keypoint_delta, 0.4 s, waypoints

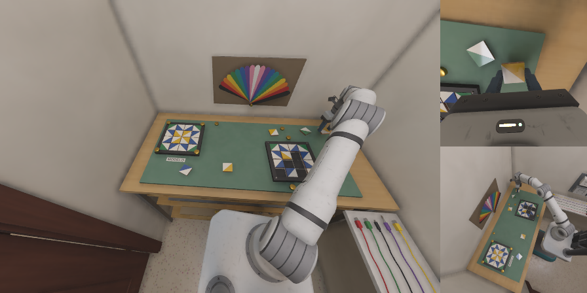R 608 607 611, 0 100 0, 99 0 13, 47. Base. Camera 672, 0 78 62, 100 0 0

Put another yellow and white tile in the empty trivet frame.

R393492389509499505490500494 B500500500
